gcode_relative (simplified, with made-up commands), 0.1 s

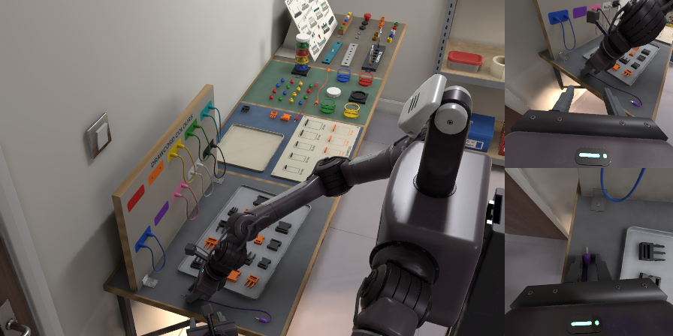R 601 23 4, 53 12 -84, 21 -98 0, 24. L 492 154 100, 51 -71 -48, -81 -59 0, 56. Base. Camera 67 931 1276, 28 -73 -63, -93 -36 0

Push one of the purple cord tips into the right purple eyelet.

T1 G91 G1 X0.0 Y0.0 Z0.0 A0.0 B0.0 C0.0 S0.0
